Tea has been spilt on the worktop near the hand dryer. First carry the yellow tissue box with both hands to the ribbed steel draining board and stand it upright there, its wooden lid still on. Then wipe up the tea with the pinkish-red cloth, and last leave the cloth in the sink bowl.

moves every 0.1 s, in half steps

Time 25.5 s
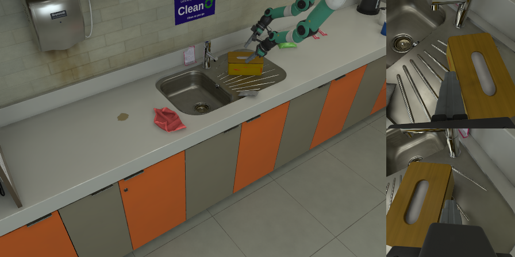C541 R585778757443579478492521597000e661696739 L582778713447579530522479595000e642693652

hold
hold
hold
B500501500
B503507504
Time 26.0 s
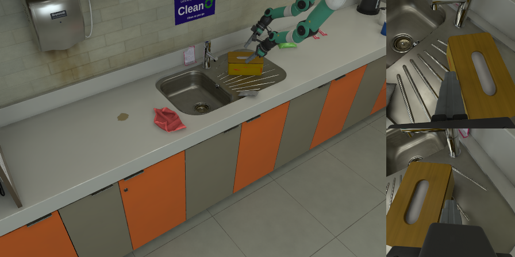C541 R585778756443579478492521597000e661696739 L582778712447579530522478595000e642694652

B507518510
B512531516
B516542521
B519551525
B521557529
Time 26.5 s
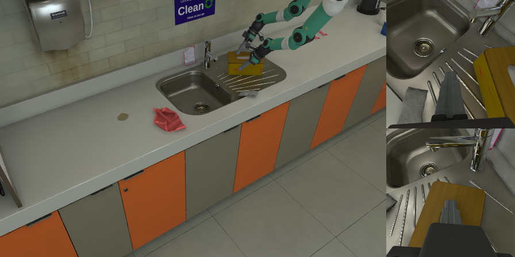C541 R567778731444579474485521597000e646696722 L567778687445579526515479596000e633694635

B522559530
B522559530
B521556529
B519550526
B516542522
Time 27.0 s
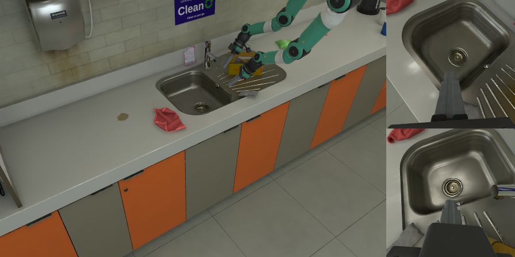C541 R544778693448579468475521594000e624696691 L549778649442579520505479598000e620694603

B512532517
B508520511
B504508504
B504502500
B510503500
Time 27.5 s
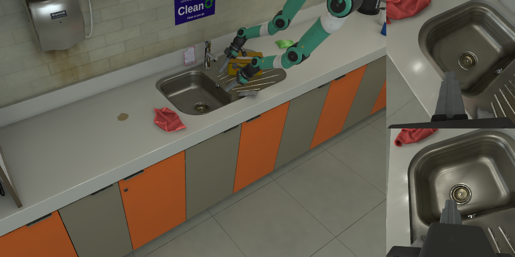C541 R539778683448579467472521594000e617696681 L545778639442579519502478598000e616694592

B518506500
B526509501
B534512501
B541514501
B547516501
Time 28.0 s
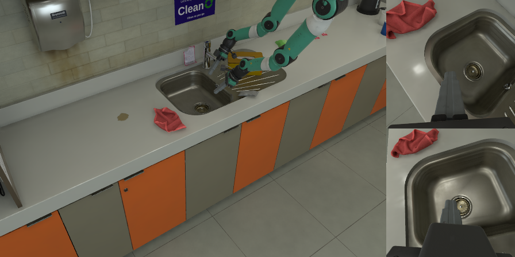C541 R521778677448579467472521594000e602696676 L527778633442579519502479598000e601694587

B552518501
B556520501
B560521502
B563522502
B566523502
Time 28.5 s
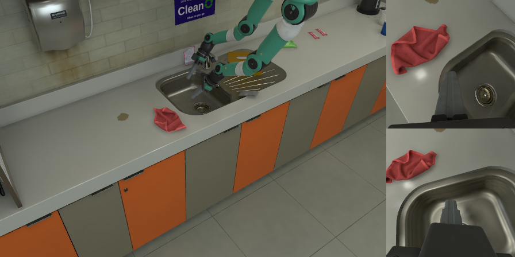C541 R492778667449579466472521594000e570696666 L499778623441579518501479598000e570694577

B567523501
B568523501
B567523502
B566523502
B563522502
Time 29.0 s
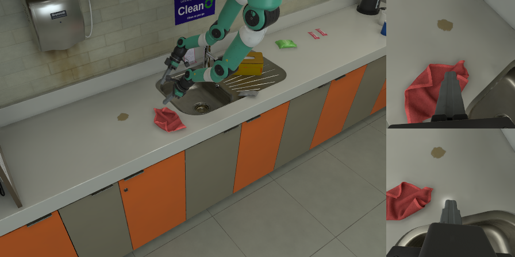C541 R452778653449579466471521593000e533696653 L458778609441579518501479598000e534694565

B560520501
B556519501
B552518501
B546516501
B540514501
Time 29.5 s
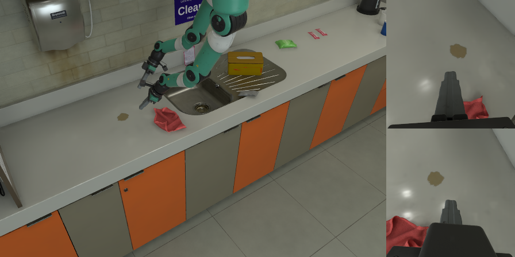C541 R423778643449579466471521593000e503696643 L430778599441579518500479598000e505694555

B533511501
B526509501
B519506501
B511504500
hold
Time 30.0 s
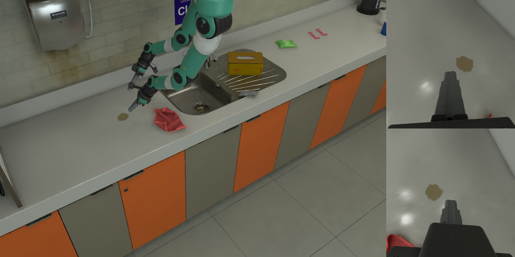C541 R412778639449579466470521593000e490696639 L419778595441579518500478598000e492694550

hold
hold
hold
hold
R513510483501500495510 L495502480497498499500
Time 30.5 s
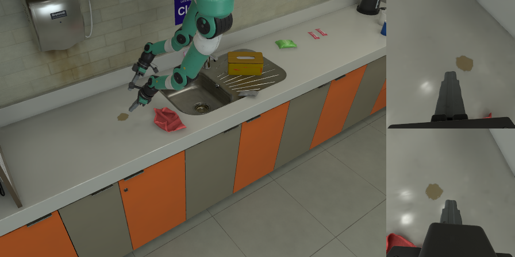C541 R413778639449579466470521593000e490696639 L419778595441579517500479598000e492694550

R528520465503500489517 L490506455495496499500
R548532444506500483500 L484510419492492498500
R563536434509502481514 L484512395491490496500
R573538431513502478500 L489514379488490495500
R578534435514502480514 L496514375488490495500
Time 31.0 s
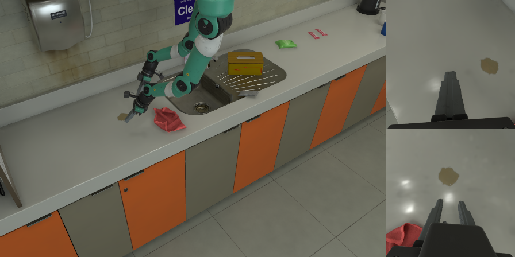C541 R426786625461588472474519595037e499700631 L416781574443582508494486599000e494697542

R575528446514502485500 L503510375487490494500
R576522452514502489515 L512508375489488493500
R572518457515502491500 L522508376490490492500
R571514463515500494516 L532506377490490492500
R568510466514498496500 L541502381490492492500
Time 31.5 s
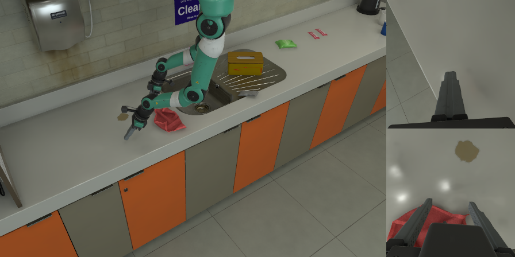C541 R443790615468593484477509597074e513702626 L421782544448585497485494599000e503700531

R569508471512496497508 L548500385492492491500
R568508474511494498500 L558496389494494490500
R566508475509490499500 L566492396495494491500
R567512476506486499500 L576488404495496491500
R565512476505484497500 L580484415496496493500
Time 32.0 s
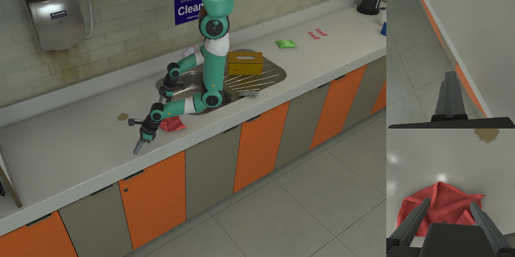C541 R457792609470595489471501596080e526701629 L434781522454589492481499598000e518702526

R555514479505484497500 L570482433499498494500
R542512484503486498500 L554484454
R525508492 L530490475
hold
hold
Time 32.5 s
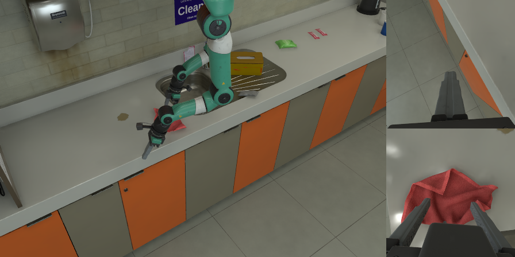C541 R466794606472595489462500593080e529700632 L445778512457590492480499598000e527701529

hold
L500500500
R497504499
R497522499499500498500
R497544499
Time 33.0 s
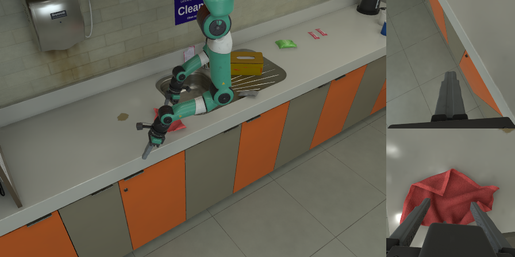C541 R466795606472595489462500593080e528700631 L445778512457590492480500598000e527701529

R500556500
R500552500
R500534500
R500516500500500500490
R506510499499498498490
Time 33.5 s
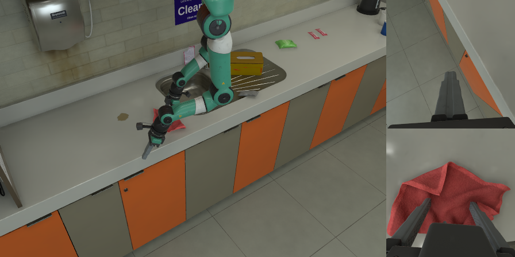C541 R465804606472595490463499593077e522701629 L445778512457590492480500598000e527701529

R506506499498498497490
R508504498498500497490
R508504498498500497490
R507504496498500497490
R505504497498500497490
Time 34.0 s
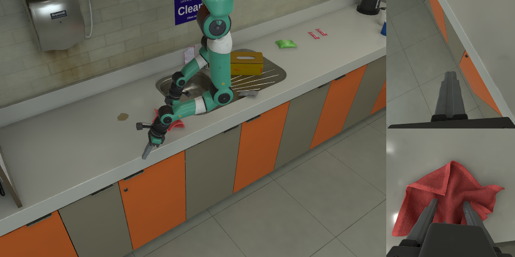C541 R465803606473596490462499593051e522701629 L445778512457590492480500598000e527701529

R505504497497500499490
R504504500497500499490
R504504500499500498490
R503504498499500498490
R505504497499500498490
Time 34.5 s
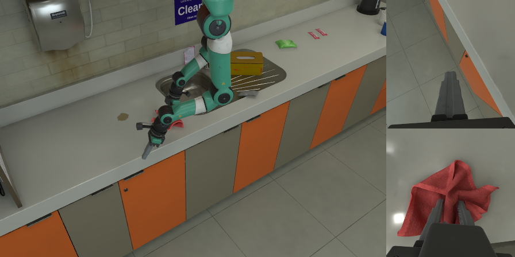C541 R465803606472596489462499593023e523701629 L445778512457590492480500598000e527701529

R503504498499500498490
R503504498499500498490
R503504498499500498491
R503504498499500498494
R504504500499500498495
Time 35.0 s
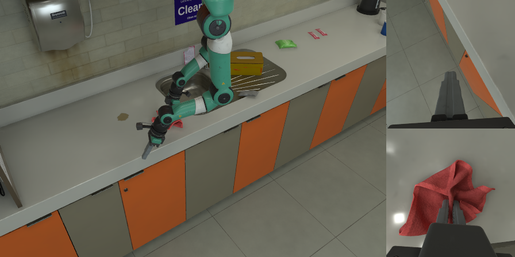C541 R465803606473596489462500592007e522701629 L445778512457590492480500598000e527701529

hold
hold
hold
R491486501498504501500
R476464503497508502500
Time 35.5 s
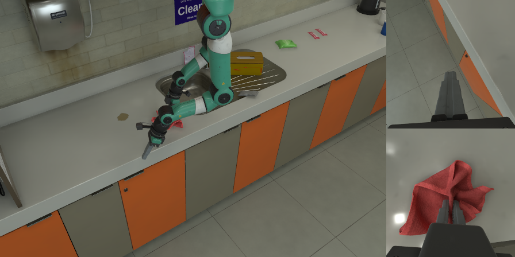C541 R465803606473596489462500593007e523701629 L445778512457590492480500598000e527701529

R447440508497514506500
R424426513496518509500
R403430520497522511500
R390440526497524511500
R383454534497524511500
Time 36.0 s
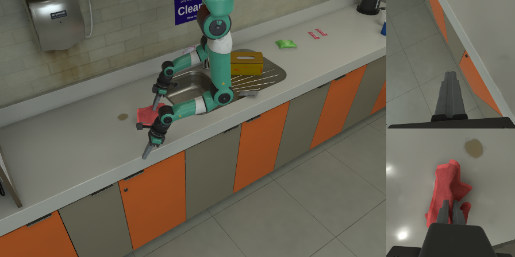C541 R444787610464593491478501598007e521701627 L445778512457590492480500598000e527701529

R382464537498522508500
R384472543500522507500
R384472548500522507500
R387474553500520504500
R393476552501518502500
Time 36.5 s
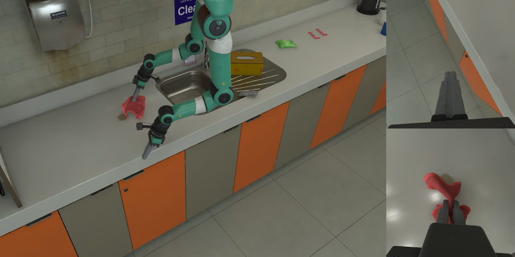C541 R417780621458591496495501600007e501700625 L445778512457590492480500598000e527701529

R410480544502514499500
R433484533502510496500
R465492519
R486496508501502497500
hold
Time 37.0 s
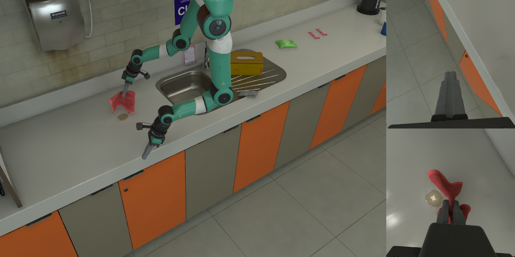C541 R406778627460592500500501600007e486695627 L445778512457590492480500598000e527701529

hold
hold
hold
hold
R500502500 L500502500
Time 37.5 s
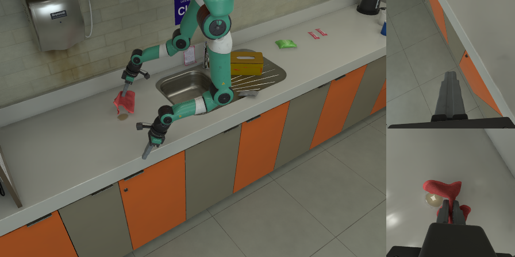C541 R406778627460592500500501600007e486695627 L445778512457590492480500598000e527701529

R500512500e500510500 L500510500e500510500
R500526500e500526500 L500526500e500526500
R500544500e500540500 L500544500e500542500
R500556500e496546500 L500556500e497548499
R499556498e496546500 L500556500e497550499
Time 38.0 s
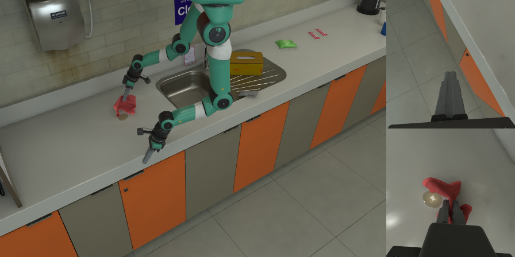C541 R406787627460592500500501600007e485701627 L445787512457590492480500598000e527707529

R500554500e497546499 L500554500e497548499
R500548500e500548500 L500548500e500548500
R500548500e500548500 L500548500e500548500
R500546500e502548499 L500546500e502548499
R500548500e500548500 L502548499e500548500
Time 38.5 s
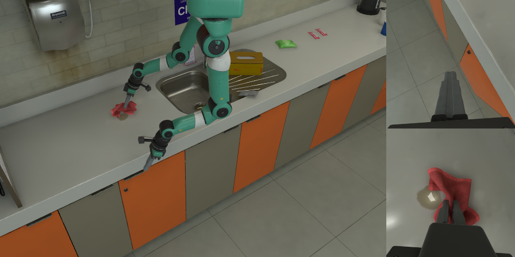C541 R406798627460592500500501600007e485713627 L445799512457590492480500598000e526718529

R500542500e504550500 L500542500e503548501
R500530500e509546499 L500528500e504542500
hold
hold
hold
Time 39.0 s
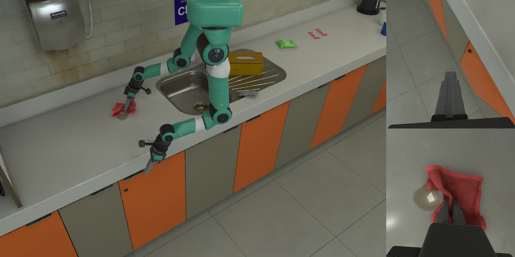C541 R406802627460592500500501600007e486721627 L445803512457590492480500598000e527726529

L500502500
hold
hold
R502506496
R505508485500496500500
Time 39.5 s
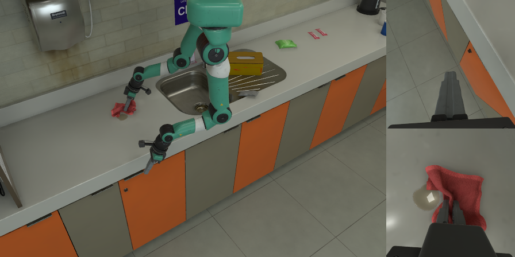C541 R406802626460592500500501600007e486721626 L445803512457590492480500598000e527726529

R506508471502492499500
R509508457502490499500
R511508447499488498500
R511506444499486498500
R510506443499486498500
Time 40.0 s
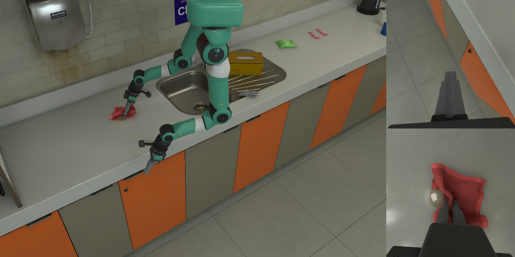C541 R407802618460591497492500600007e487721624 L445803512457590492480500598000e527726529

R510506443499486498500
R510506443499484498500
R511506444499484498500
R510506443499486498500
R506504443499486498500
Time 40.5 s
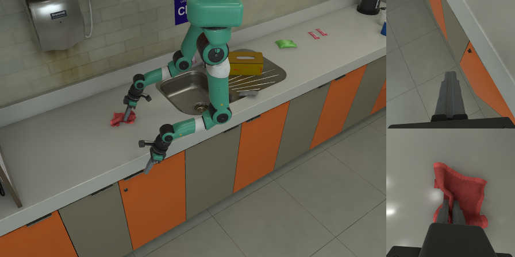C541 R408802604461592493480499598007e487721620 L445803512457590492480500598000e527726529

R497504448499488498500
R483502464
R473500486
R473496514497504499500
R480496537500508500500
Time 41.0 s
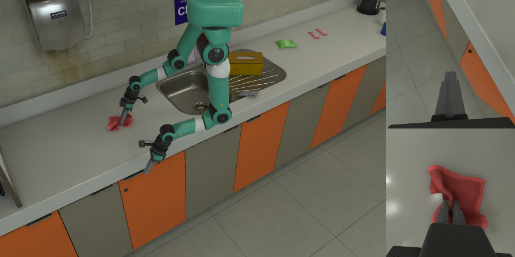C541 R404802600461592491478500598007e481718618 L445803512457590492480500598000e527726529

R487500549500512500500
R491502552500512500500
R492502553500514500500
R492502553500514500500
R492504553500514500500
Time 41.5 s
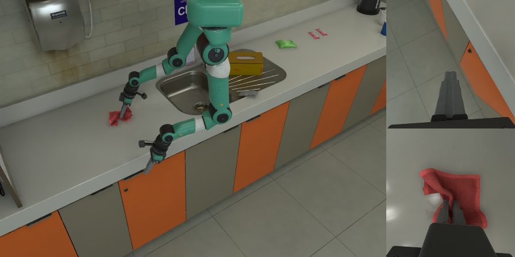C541 R402802612461592495488501599007e480718622 L445803512457590492480500598000e527726529

R492502553500514500500
R495502554500514500500
R497502553502512499500
R496502549502512499500
R496502540502510499500
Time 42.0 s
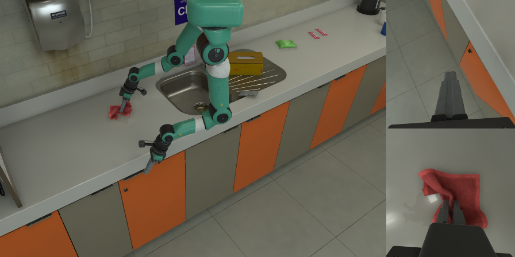C541 R400802624461592499498501600007e478717626 L445803512457590492480500598000e527726529

hold
hold
R501502502
hold
hold
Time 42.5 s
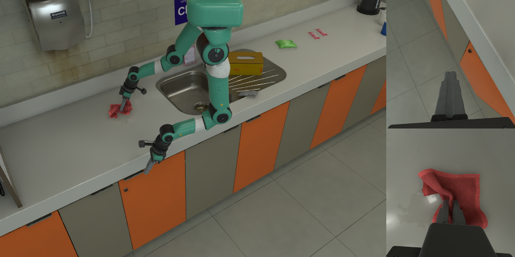C541 R400802626461592500500500600007e478717626 L445803512457590492480500598000e527726529

hold
R501498502501500502500
R508488509501502509500
R521474520501506518500
R547460540501512525500
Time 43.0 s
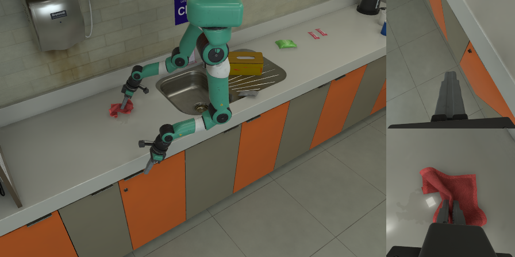C541 R402799629454589501502500600007e484720627 L445803512457590492480500598000e527726529

R570454556501516525500
R592458569502522520500
R601470573501524513500
R608484573501526506500
R613496573501528502500
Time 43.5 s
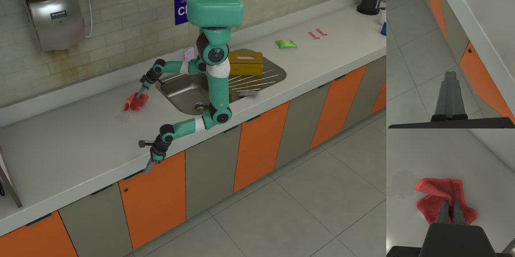C541 R425792645445583511519500598007e514727627 L445803512457590492480500598000e527726529

R616504571501532497500
R616506571501536497500
R616504573500540496500
R617500575500544496500
R618498577498548497500
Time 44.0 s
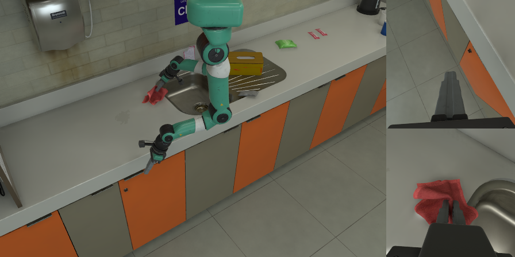C541 R452793661453585525548500588007e531725619 L445803512457590492480500598000e527726529

R618496577499552498500
R619496576501556497500
R620496573501560497500
R625502566500562496500
R627510557498562497500
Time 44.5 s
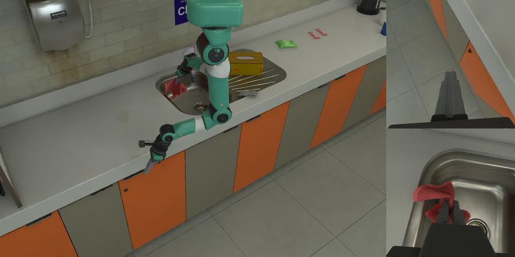C541 R479792678470586541581501558007e532722605 L445803512457590492480500598000e527726529

R626530548494562494500
R618552539489558493500
R593582528482546490500
R566608521478532490500
R541622515476522491500
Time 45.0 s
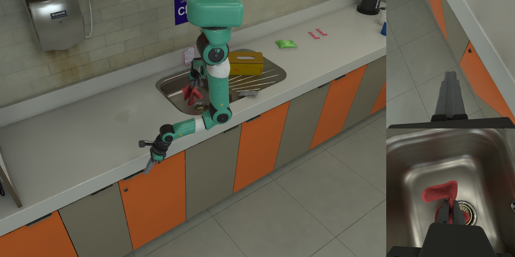C541 R501810685490592538597500525007e521724607 L445803512457590492480500598000e527726529

R525620511480514493500
R514598504486508496500
R506572499492504498500
R504540495
hold
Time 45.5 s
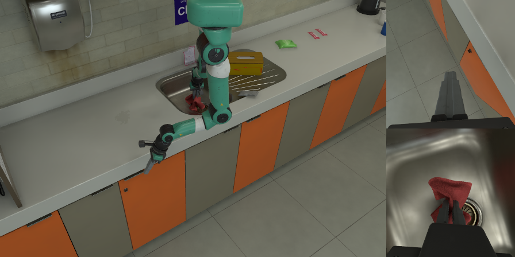C541 R504828686494595530598500520007e517727624 L445803512457590492480500598000e527726529

hold
R500500500
hold
hold
hold
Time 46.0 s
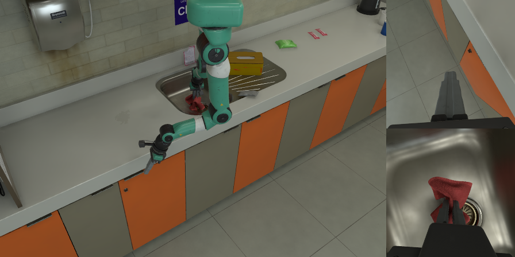C541 R504828686494595530598500520007e516727624 L445803512457590492480500598000e527726529

hold
hold
hold
hold
R500500500500500500540
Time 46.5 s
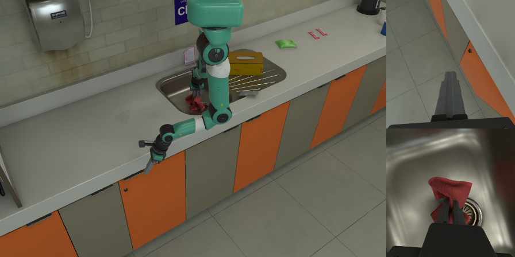C541 R504828686494595530598500520007e516727624 L445803512457590492480500598000e527726529

R500500500500500500540
R500500500500500500540
R500500500500500500536
hold
hold
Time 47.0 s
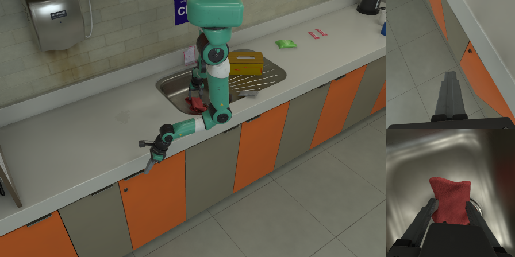C541 R504828686494595530598500520060e516727624 L445803512457590492480500598000e527726529

R500498500
R499482503503500501500
R499462503505500501500
R499438503508500502500
R499420503513500502500
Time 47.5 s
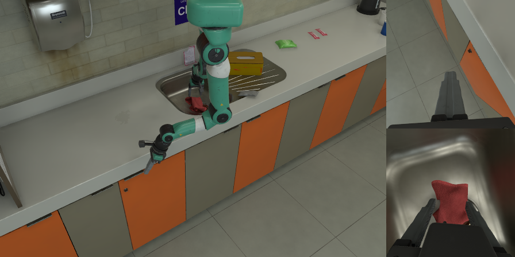C541 R504820686493594534598500520060e518726618 L445803512457590492480500598000e527726529

R499410503515500502500
R500406500515500502500
R499406498516500504500
R499406498518500503500
R501420497516500504500
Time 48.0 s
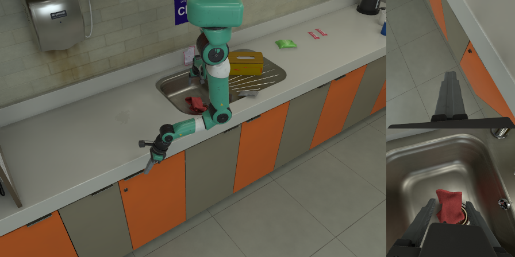C541 R504798686491589546598500520060e521723603 L445803512457590491480500598000e527726529

R501436497514500504500
R500462500
R500482500505500501500
R500496500
hold
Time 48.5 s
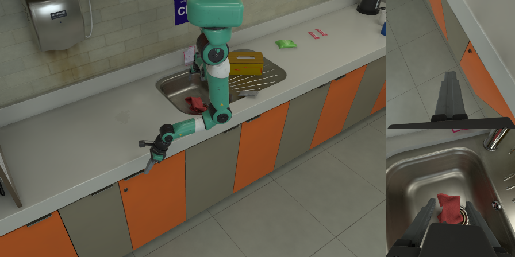C541 R504791686489586550598500520060e522721597 L445803512457590492480500598000e527726529

hold
hold
hold
hold
hold
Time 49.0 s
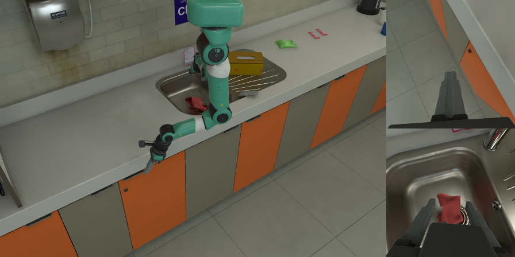C541 R504791686489586550598500520060e522721597 L445803512457590492480500598000e527726529

hold
hold
hold
hold
hold
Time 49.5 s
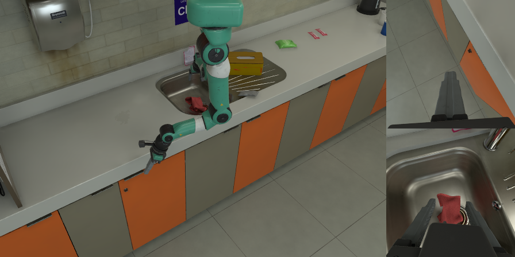C541 R504791686489586550598500520060e522721597 L445803512457590492480500598000e527726529

hold
hold
hold
hold
hold
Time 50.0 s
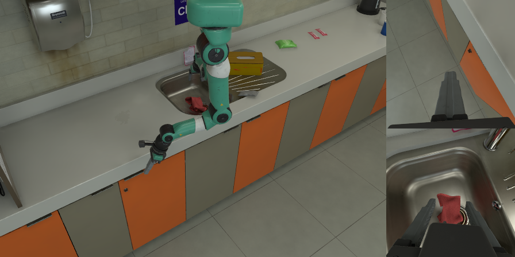C541 R504791686489586550598500520060e522721597 L445803512457590492480500598000e527726529

done
